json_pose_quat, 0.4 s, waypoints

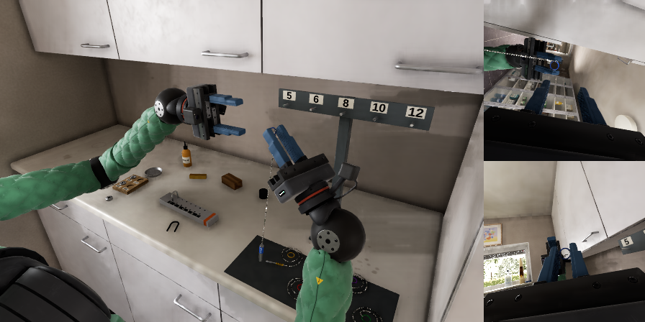R 480 -410 411, 38 68 63, 88 -48 -2, 19. L 487 -326 433, -28 -96 7, 2 7 100, 49. Camera -22 -588 631, 79 40 -46, 43 -90 -4
{"right": {"position": [0.480, -0.410, 0.411], "rotation": [0.466, -0.376, -0.211, -0.772], "gripper": 0.019}, "left": {"position": [0.487, -0.326, 0.433], "rotation": [0.725, 0.674, -0.096, -0.105], "gripper": 0.049}}

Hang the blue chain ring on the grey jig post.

{"right": {"position": [0.504, -0.444, 0.413], "rotation": [0.348, -0.442, -0.154, -0.812], "gripper": 0.018}, "left": {"position": [0.488, -0.287, 0.450], "rotation": [0.725, 0.674, -0.097, -0.106]}}
